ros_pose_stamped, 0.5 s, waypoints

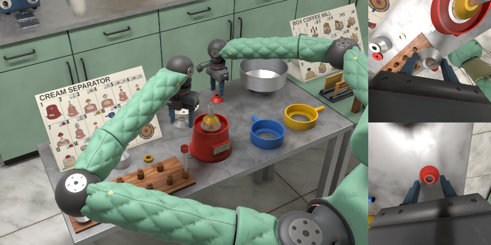R 992 -108 50, 0 0 -100, 100 5 0, 50. L 677 235 210, 0 1 -100, -78 -63 0, 58. Base. Camera -319 736 1046, 71 -36 -60, -48 -88 -3
right_pose: {position: {x: 0.9920, y: -0.1079, z: 0.0504}, orientation: {x: 0.690, y: 0.724, z: 0.000, w: 0.001}}
right_gripper: {position: 0.0504}
left_pose: {position: {x: 0.6775, y: 0.2353, z: 0.2098}, orientation: {x: -0.902, y: 0.432, z: 0.001, w: 0.003}}
left_gripper: {position: 0.0581}
base: {forward: 0.0000, left: 0.0000, turn_left: 0.000}

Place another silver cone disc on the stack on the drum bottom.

right_pose: {position: {x: 0.9919, y: -0.1083, z: 0.0505}, orientation: {x: 0.690, y: 0.724, z: 0.001, w: 0.001}}
left_pose: {position: {x: 0.7103, y: 0.1041, z: 0.2265}, orientation: {x: -0.902, y: 0.431, z: -0.001, w: 0.002}}
left_gripper: {position: 0.0485}
